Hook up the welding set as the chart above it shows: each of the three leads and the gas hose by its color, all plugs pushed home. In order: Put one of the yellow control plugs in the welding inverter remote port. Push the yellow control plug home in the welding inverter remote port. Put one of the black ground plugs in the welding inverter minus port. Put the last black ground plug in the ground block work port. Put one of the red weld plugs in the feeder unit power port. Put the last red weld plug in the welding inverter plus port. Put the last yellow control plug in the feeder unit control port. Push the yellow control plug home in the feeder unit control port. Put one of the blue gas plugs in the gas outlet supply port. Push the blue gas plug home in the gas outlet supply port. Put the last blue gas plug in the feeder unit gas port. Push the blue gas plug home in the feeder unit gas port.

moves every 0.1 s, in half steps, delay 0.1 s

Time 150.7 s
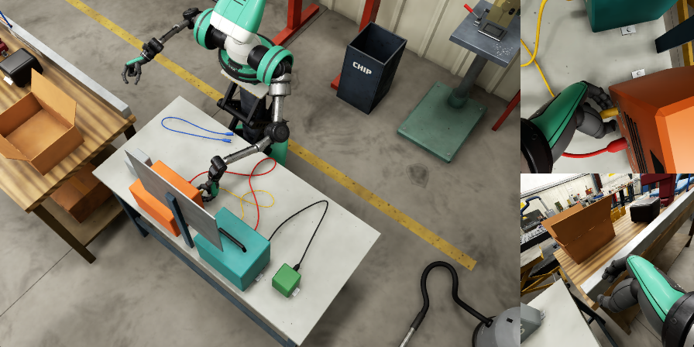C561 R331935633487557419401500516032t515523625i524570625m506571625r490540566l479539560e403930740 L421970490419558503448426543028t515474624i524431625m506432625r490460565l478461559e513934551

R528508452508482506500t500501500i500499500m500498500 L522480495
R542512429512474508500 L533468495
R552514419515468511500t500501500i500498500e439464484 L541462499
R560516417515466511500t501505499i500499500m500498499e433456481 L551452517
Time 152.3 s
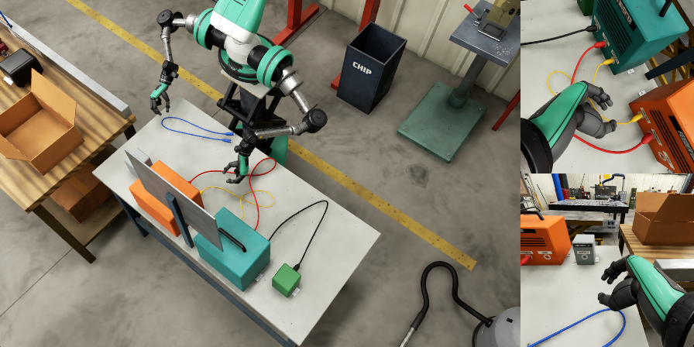C561 R376948595520580443416484447025t515527624i524567626m506567625r490540566l478539560e373919719 L457943499422561490452451573028t515474624i524431625m506432625r490460566l478461559e559917558

R541512483505484503500 L528488505486506499500e544436518
R541512486505484503500i500499500m500499500 L526490506485506497500e536440517
R552512484508482506500 L526488512480508498500e532500531
R565516481509480508500 L537488513476510497500e526570552
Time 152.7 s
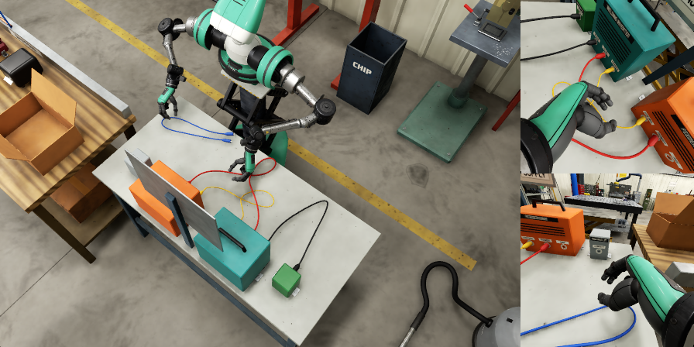C561 R385951591524583450424484437025t515527624i524567626m506567625r490540566l478539560e373926714 L463940500422561486455461580028t515474624i524431625m506432625r490460566l478461559e567905561

R577520479511478506500 L553490510473510497500e530600575
R591522477512474508500 L562488508469510495500
R602526478513470510500 L566490512465510496500
R609528480513468510500 L563492512468510496500
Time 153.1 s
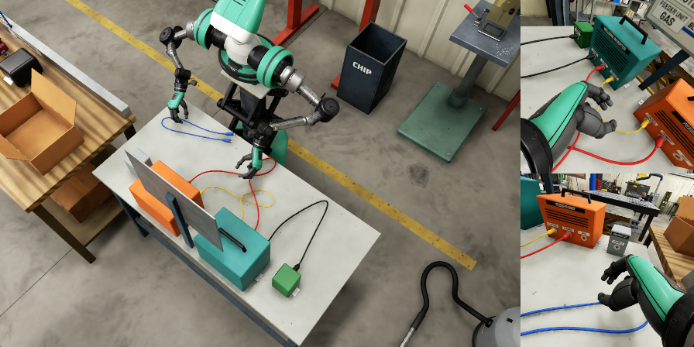C561 R400955588526588460435486425024t515527624i524566626m506566625r490540566l478539560e375935704 L472937503423560481460478589028t515474624i524431625m506432625r490460566l478461559e573921574

R612528483515468508500 L556494510470508496500
R612528483515468508500 L539496506479506497500
R609528483513468510500e524534421 L524498503486504499500
R598526485512472508500e524526427
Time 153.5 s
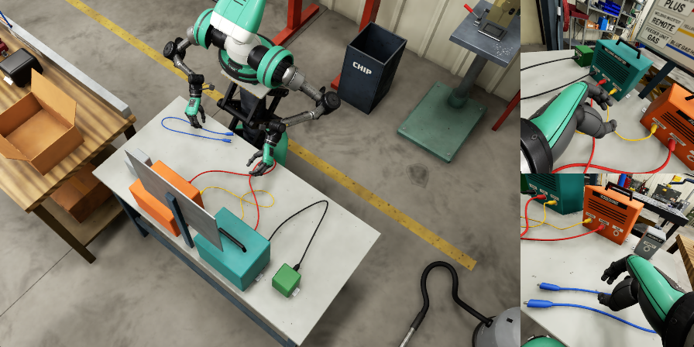C561 R423961585527593475455490411024t515527624i524566626m506566625r490540566l478539560e379945689 L484936505423558473465498594028t515474624i524431625m506432625r490460566l478461559e577930592

R583520486511476506500e525520437 L503502500
R559514492507484505500e519514455
R537508497505490503500e513508473
R516504500e505504488
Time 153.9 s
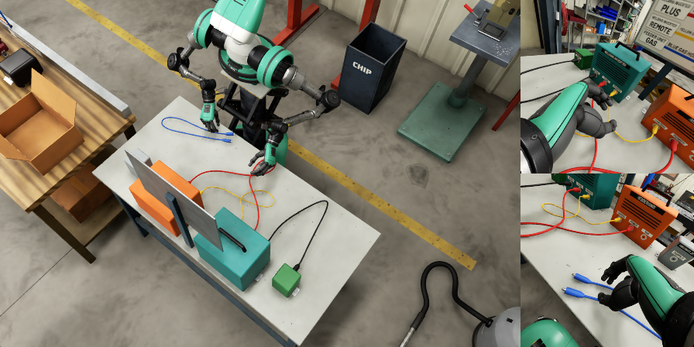C561 R440966583525596486471494405024t515527624i524566626m506566625r490540566l478539560e384950677 L485936504423557472466500594028t515474624i524431625m506432625r490460566l478461559e577931594

R504500499500498500500
hold
hold
hold
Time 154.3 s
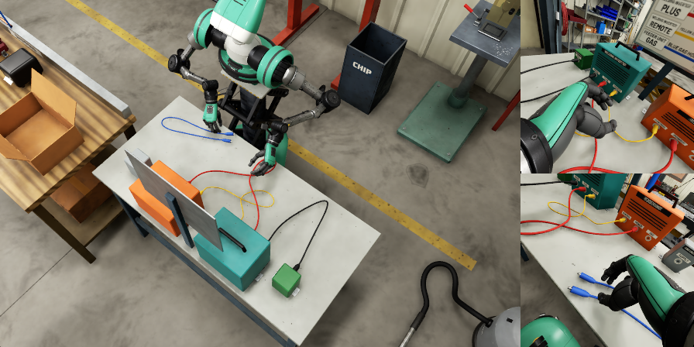C561 R442966583525596488473495404024t515527624i524566626m506566625r490540566l478539560e385950675 L485936505423557472466500594028t515474624i524431625m506432625r490460566l478461559e577931594

hold
hold
R498498501
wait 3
R523512475
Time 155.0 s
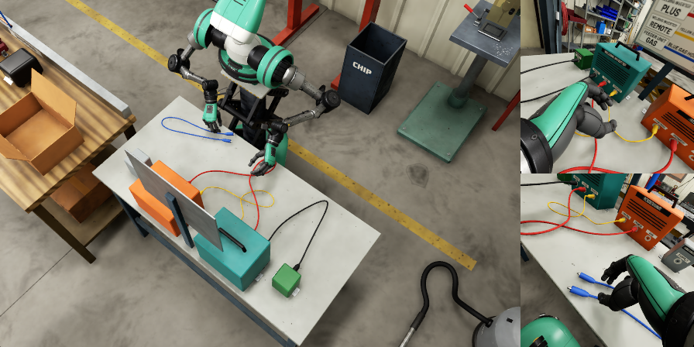C561 R442966583525596488473495404024t515527624i524566626m506566625r490540566l478539560e385950675 L485936505423557472466500594028t515474624i524431625m506432625r490460566l478461559e577931594

R543528452499498498500
R546542450
R534548463499498498500
R518548482
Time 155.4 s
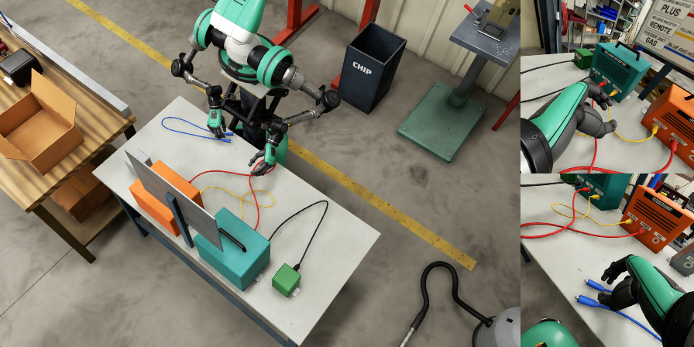C561 R448971576526596488474495404024t515527624i524566626m506566625r490540566l478539560e390953669 L485936504423557472466500594028t515474624i524431625m506432625r490460566l478461559e577931594

R505540493
R500524500
hold
hold
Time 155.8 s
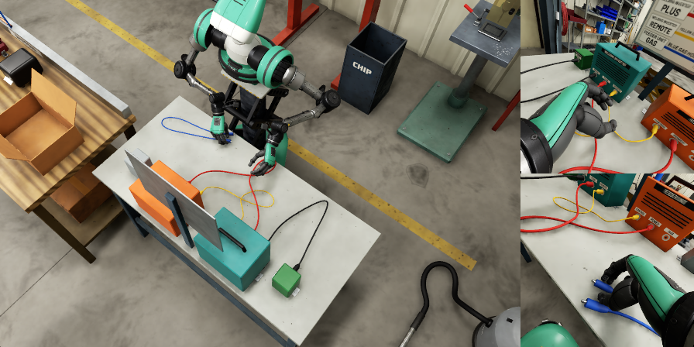C561 R451979574526596488474495404024t515527624i524566626m506566625r490540566l478539560e393955669 L485936505423557472466500594028t515474624i524431625m506432625r490460566l478461559e577931594

hold
R500502500
R500504500
hold
Rm500501500
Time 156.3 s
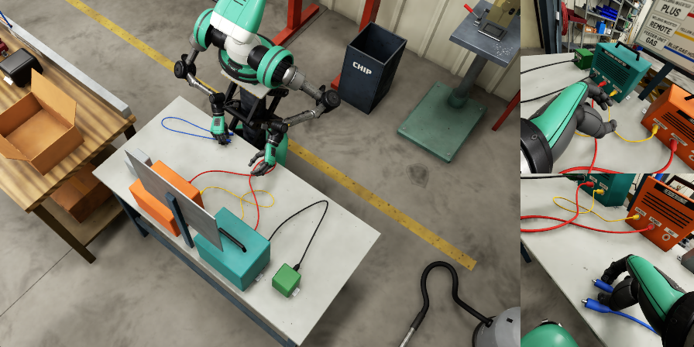C561 R451979574526596487474494404024t515527624i524566626m506566625r490540566l478539560e393955669 L485936505423557472466500594028t515474624i524431625m506432625r490460566l478461559e577931594

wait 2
Rt500505500i500493499m500496500
hold
Rt500505500i500494500m500496500
Rt500505500i500497500m500496500
Rt500505500m500496500
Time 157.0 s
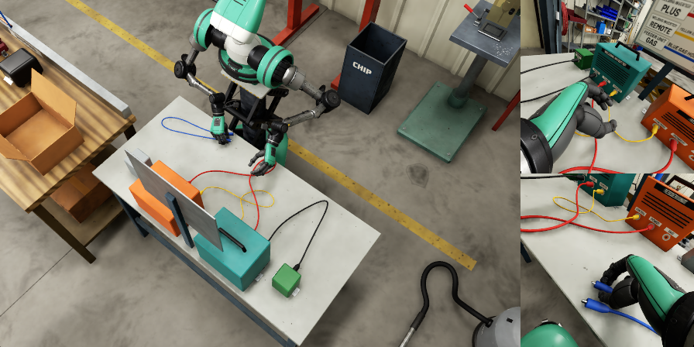C561 R451979573526596487474494404015t515531625i524560625m507563625r490540566l478539560e393955669 L485936505423557472466500594028t515474624i524431625m506432625r490460566l478461559e577931594

Rt500500499i500499500m500496501
Rt501515495i498491497m499495498r500500499l501500499
Rt503529487i497485494m499489494r500500497l501500497
Rt504535484i497482492m499486492
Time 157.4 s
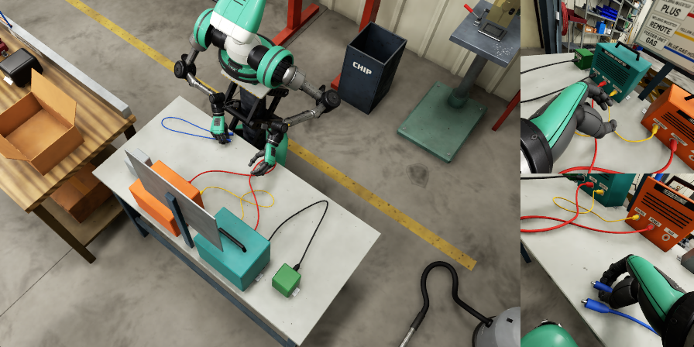C561 R451979573526596487474494404012t515532624i524559626m507560625r490540566l479539559e393955669 L485936505423557472466500594028t515474624i524431625m506432625r490460566l478461559e577931594

Rr500500497l501500497
Rt505534483i497482492m499485492r500500497l501501497
Rt505533484m498486493
Rt504531486i496485494m498487494r500500497l500500498
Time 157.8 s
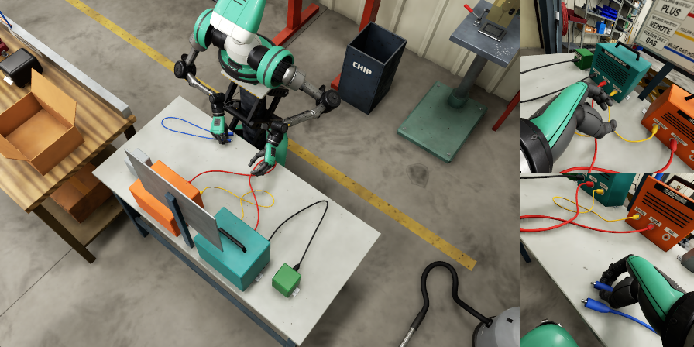C561 R451979574526596487474494404009t515534624i525557625m507560624r490540562l479539556e393955669 L485936505423557472466500594028t515474624i524431625m506432625r490460566l478461559e577931594

R496492501500502500500t504527488i495486494m498488494l500500498
R487474503496508501500t504525490i496487495m499489495r500501497l500500498
R475454505493514501500t503521492i497489496m500492496l500501498e490494503
R467438507490520501500t503515495i498491497m500494498r500501498e488492505
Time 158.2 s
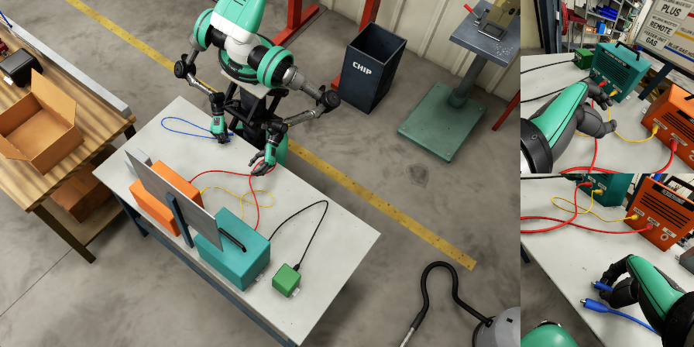C561 R450977574526596486472493404010t515534624i524558625m506560624r490540559l479540553e393955670 L485936504423557472466500594028t515474624i524431625m506432625r490460566l478461559e577931594

R460438508490526498500l500501499
R454448508492532494500t503516494m499493497r499501499l500501499
R450462509497534490500t503520493i498489496m500492496
R450474509498536486500t503524491i498486495m500489495r500501499
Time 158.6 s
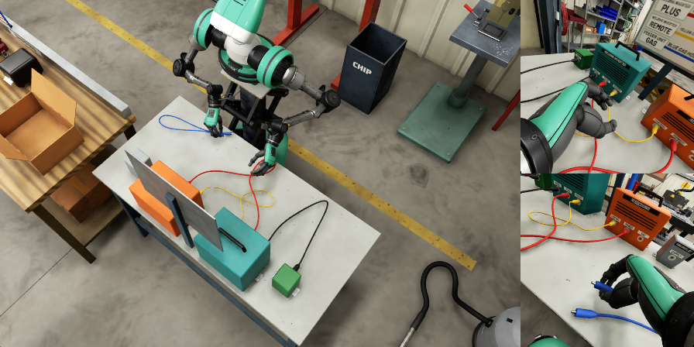C561 R442966575524594475456488411010t515534624i523558626m506560625r490541557l479541551e391954672 L485936505423557472466500594028t515474624i524431625m506432625r490460566l478461559e577931594

R451484510500536484500r500501499
R453488509498536483500t503522491i498487495m499490495
R454488508500534482500t503519493i497490496m499492496r500501499
R454490508501534483500t503518494e503504510
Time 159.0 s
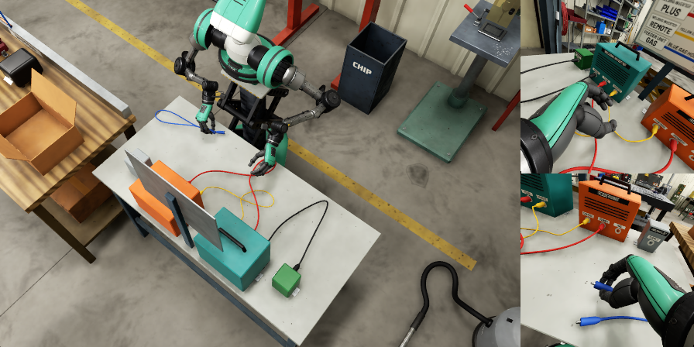C561 R432961576528591468434494425010t515534624i524558626m507560625r490542556l478541551e392955676 L485936505423557472466500594028t515474624i524431625m506432625r490460566l478461559e577931594

R454490508501534483500i498490496m499493497e504502507
R451492508501536483500t503517494e505504506
R454492508500536482500
R454494508501534483500
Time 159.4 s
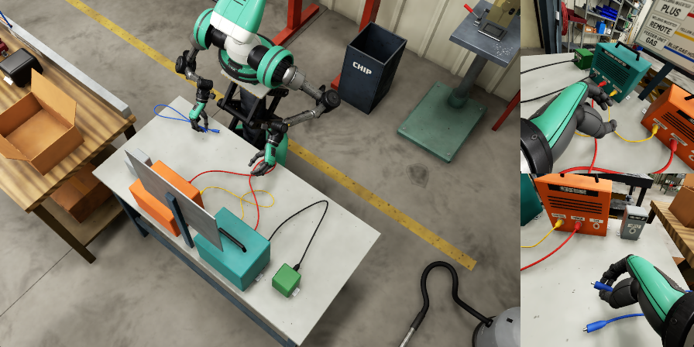C561 R422959577531587462418504443010t515534624i524558625m506560625r490543556l478541551e393956678 L485936505423557472466500594028t515474624i524431625m506432625r490460566l478461559e577931594

R454494508501534483500
R454496508501534483500
R454496508500534482500
R455496509502534480500
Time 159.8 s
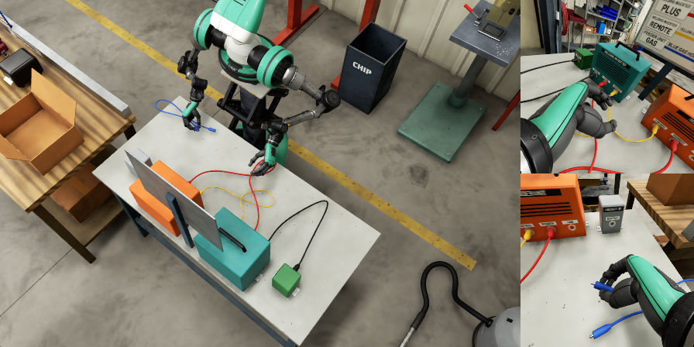C561 R413958578531583455408516465010t515534624i524558625m506560625r490543556l478541551e396958679 L485936505423557472466500594028t515474624i524431625m506432625r490460566l478461559e577931594

R455498509502534480500
R454498508503534482500
R456500507503534482500
R457500505504534480500e507502484
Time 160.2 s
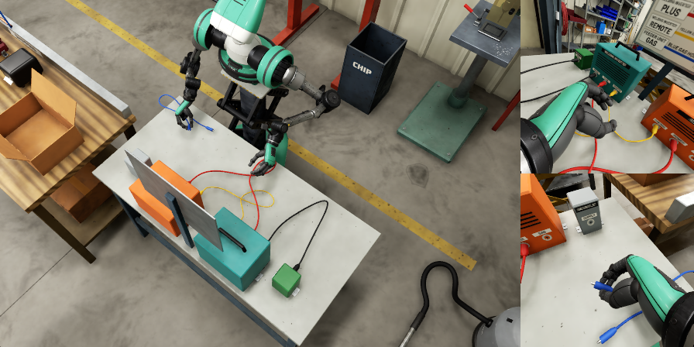C561 R403958580531580448405529488010t515534624i524558625m506560625r490543556l478541551e399959678 L485936505423557472466500594028t515474624i524431625m506432625r490460566l478461559e577931594

R454502502504534480500e506502479
R453502498504534480500e505500475
R452506494504532480500
R450508488506532479500
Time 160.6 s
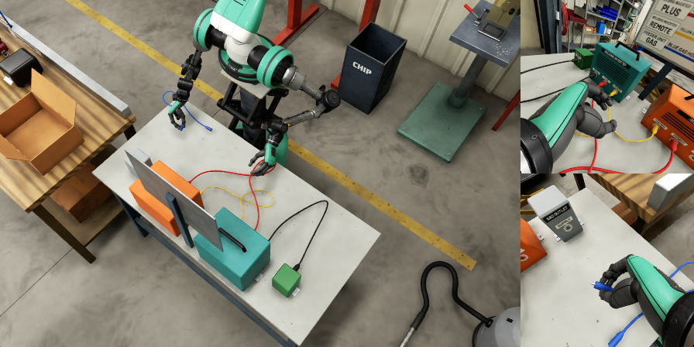C561 R394958580529577443410543511010t515534624i524558625m506560625r490543556l478541551e400960674 L485936505423557472466500594028t515474624i524431625m506432625r490460566l478461559e577931594

R449512481507532478500e493490458
R448516471509532479500e478480456
R445522458511530480500t504518493e464468452
R443528446513528478500t504520493i498489496m499492496e460460444
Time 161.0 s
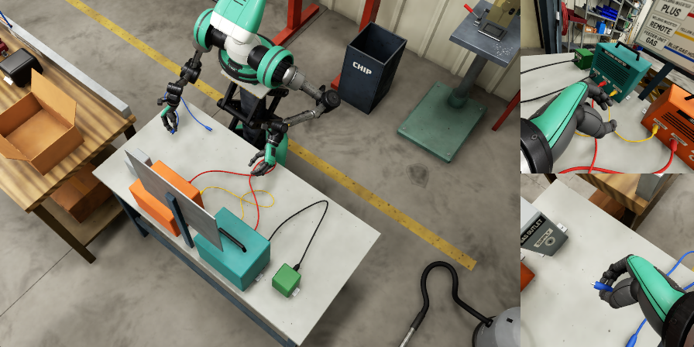C561 R384960575528575441422554532010t515534624i524558625m506560625r490543556l478541551e399958666 L485936505423557472466500594028t515474624i524431625m506432625r490460566l478461559e577931594

R446528443513524478500t504523491i497488495m499490495e459452446
R453526448511520482500t505526489i497486494m499488494e458450451
R463520460510516487500t505528488i497485494e466456463
R475514474506512492500t505529487i497484493m500487494e476470476
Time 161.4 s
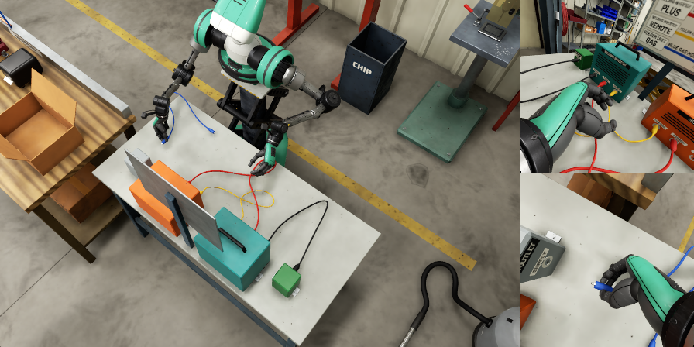C561 R373966564529577443438560550010t515534624i523558625m506560624r490543556l478541551e391948655 L485936504423557472466500594028t515474624i524431625m506432625r490460566l478461559e577931594

R485506486502506496500e487482488
Rt505526489i497486494m500488494
Rt504519493i498489496m499492496l500501500
R501500502500500500500t504518494
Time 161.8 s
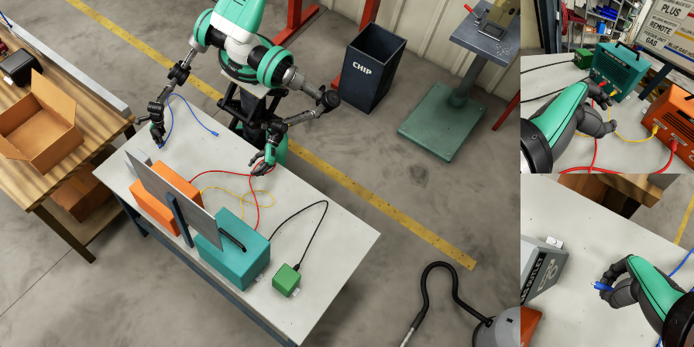C561 R369968560529577444443561555009t515534624i523558625m507560624r490543556l478541551e388944651 L485936504423557472466500594028t515474624i524431625m506432625r490460566l478461559e577931594

Ri499490496
Rt504517494
Rm500493497
Rt504518493
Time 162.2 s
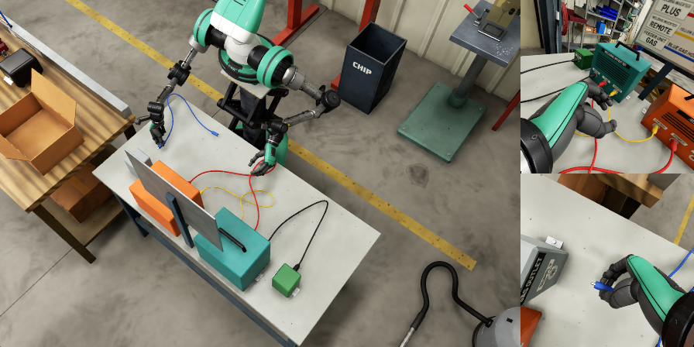C561 R369969561529577444443561555010t515534624i524558625m506560624r490543555l478542551e388944652 L485936505423557472466500594028t515474624i524431625m506432625r490460566l478461559e577931594

Rt504520493i497489496m500492497
Rt504521492i497488495m499491496
Rt504522492
hold
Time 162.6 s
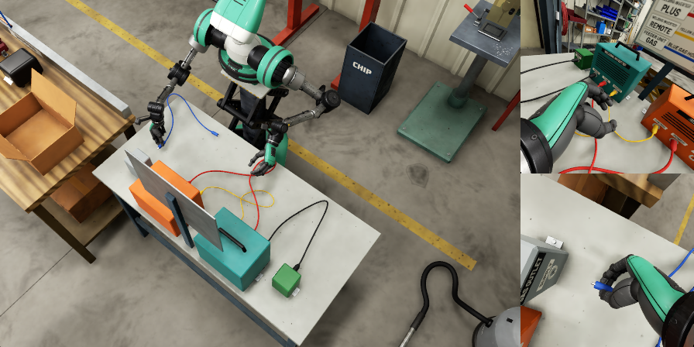C561 R370969561529577444443561555010t515534624i523558625m506560624r490543555l478542551e388944652 L485936505423557472466500594028t515474624i524431625m506432625r490460566l478461559e577931594

hold
Rt504522491
hold
R497498497
R490498482
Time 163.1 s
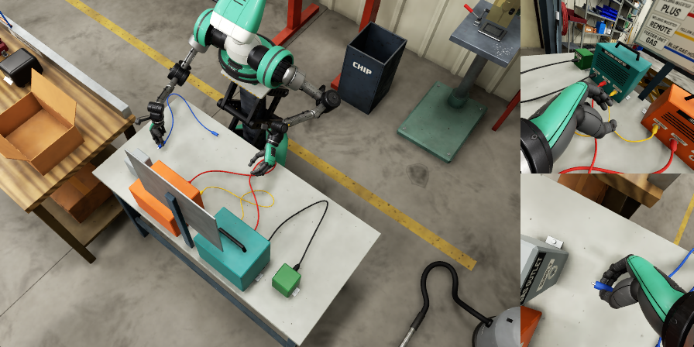C561 R370969561529577444443561555010t515534624i523558625m506560624r490543555l478542551e388944652 L485936505423557472466500594028t515474624i524431625m506432625r490460566l478461559e577931594

R480498467500502500500t504522491i498487495m500490495e489472475
R476496460e481462472
R476496460500502500500t504524491i498486495m500489495e479458473
R476496460500502500500t505528488i497484493m499488494e484458472
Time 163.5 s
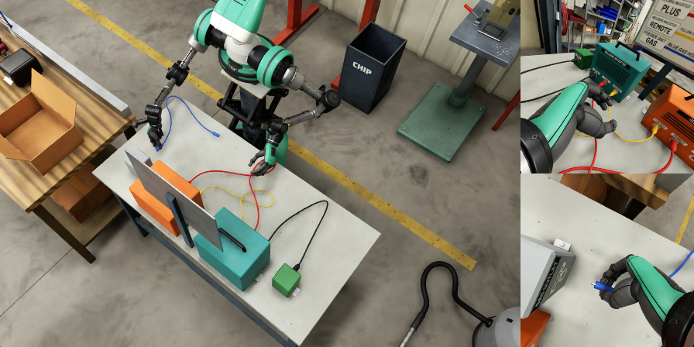C561 R366968555529577444444561555010t515534624i523558625m506560624r490543555l478542551e386939647 L485936505423557472466500594028t515474624i524431625m506432625r490460566l478461559e577931594

R477496464498504501500t505531486i497483492m499486493e487458472
R483496477e488470484
R491498489t506530486i497484493e492482494
Rt505526489i497487495m499489495
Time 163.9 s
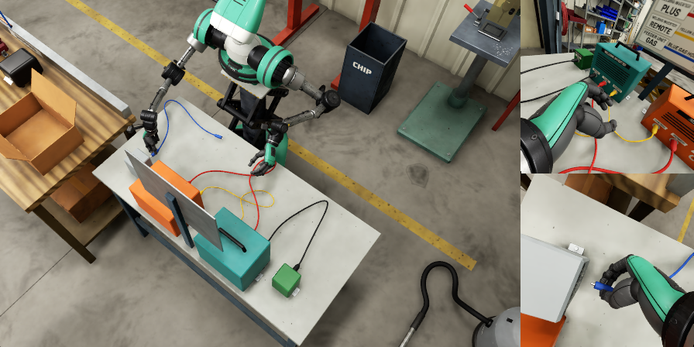C561 R362968548528577443444561556009t514534624i524557625m507560624r490543555l478542551e383931642 L485936504423557472466500594028t515474624i524431625m506432625r490460566l478461559e577931594

Rt505520493i497490496m499492496
R500498500t505519493
hold
Rt504518494i498490496m499492497
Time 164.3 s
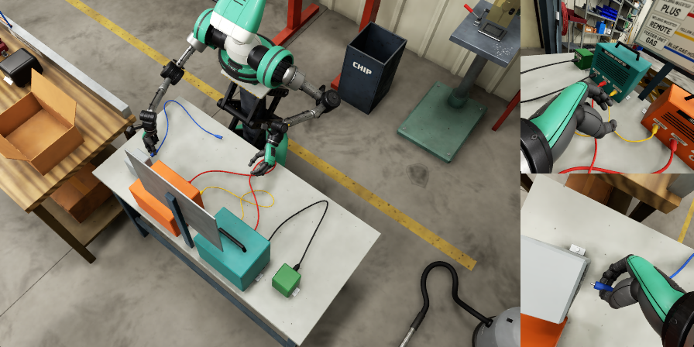C561 R362968547528577443444561556010t515534624i524558625m507560624r490543555l478542551e383930642 L485936505423557472466500594028t515474624i524431625m506432625r490460566l478461559e577931594

Rt504519494i498489496
Rt504521492m499491496
hold
Rt504520492
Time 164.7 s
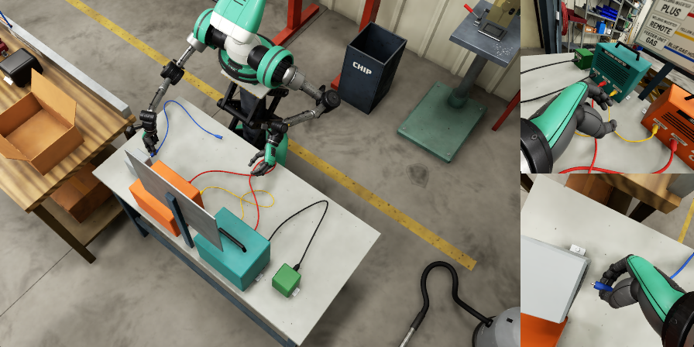C561 R362968547528577443444561556010t515534624i523558625m506560624r490543555l478542551e383930642 L485936505423557472466500594028t515474624i524431625m506432625r490460566l478461559e577931594

Rt504520493m500492496
hold
hold
hold
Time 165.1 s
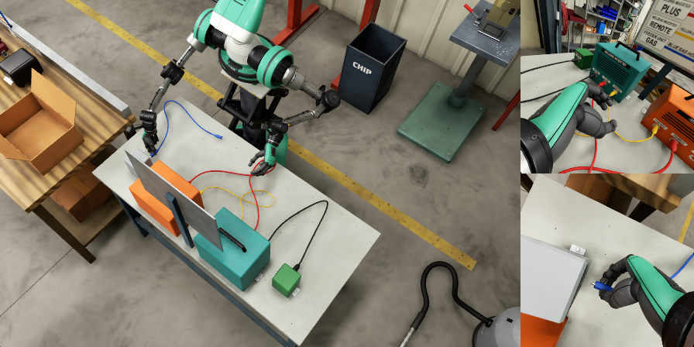C561 R362968547528577443444561556010t515534624i524558625m507560624r490543555l478542551e383930642 L485936505423557472466500594028t515474624i524431625m506432625r490460566l478461559e577931594

hold
hold
R492500491502502499500
R484500482503504497500
R483498480502504499500
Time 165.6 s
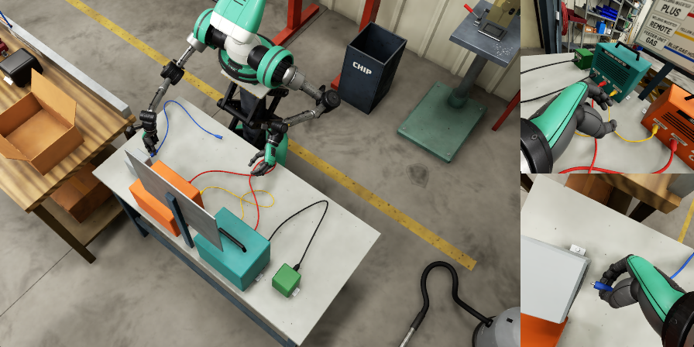C561 R361968547528577443445561556010t515534624i524558625m507560624r490543555l478542551e383930641 L485936505423557472466500594028t515474624i524431625m506432625r490460566l478461559e577931594

R488498486t504524490i497486494m499489495
R492498491t505527489i497485494m499488495
R492498491t505528488i497484493m499488494
R492496488t506530487i498483493m499487494
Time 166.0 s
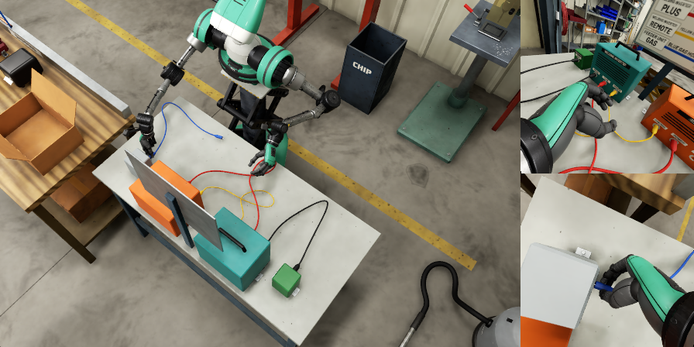C561 R359968544527578443446561558010t515534624i523558625m507560624r490543555l478542551e384926637 L485936504423557472466500594028t515474624i524431625m506432625r490460566l478461559e577931594

R493496485t506533484i498481492m498485493
R491498484t507537480i497479490m498483491
R490496482t508538479
R492496481m500481490
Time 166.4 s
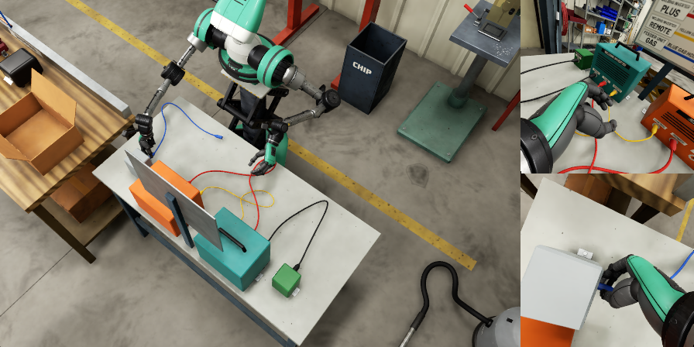C561 R357968543527578444446561558008t513535624i525557625m505560624r490543555l478542551e385924635 L485936505423557472466500594028t515474624i524431625m506432625r490460566l478461559e577931594

R492498481i499478489m500482490
hold
Rt510537480i499479491m501482491
Ri495484493m503481490
